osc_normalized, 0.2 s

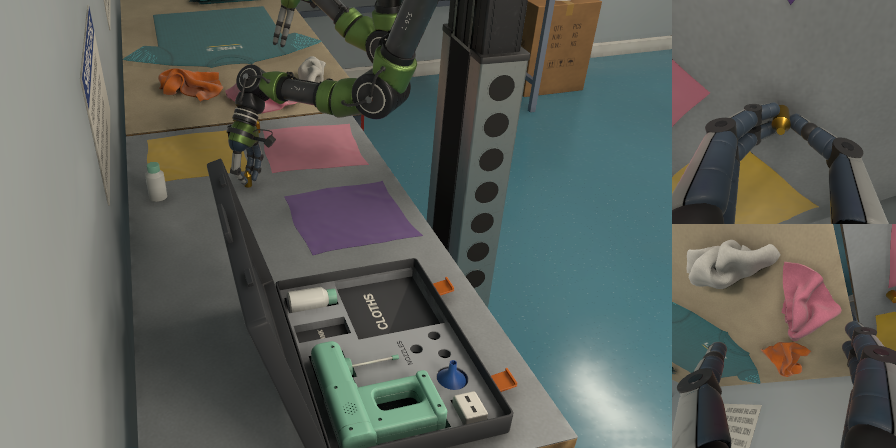R 278 -549 243, 18 -29 -94, 36 91 -21, 126, tips 0 -75 146, 12 74 147, -12 74 147. L 462 -44 33, -1 0 -100, 64 76 -1, 10, tips 0 13 145, 12 -13 146, -12 -14 147. Base. Camera 563 1454 884, -18 -81 -56, -98 22 0

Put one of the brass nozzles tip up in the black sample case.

[0.000, 0.000, 0.000, 0.000, 0.000, 0.000, -1.00, 0.000, 0.000, 0.000, 0.000, 0.000, 0.000, 0.000, 0.000, 0.000, -0.002, 0.007, 0.068, 0.000, 0.000, 0.000, 1.00, 0.000, 0.000, 0.000, 0.000, 0.000, 0.000, 0.000, 0.000, 0.000, 0.000, 0.000, 0.000]
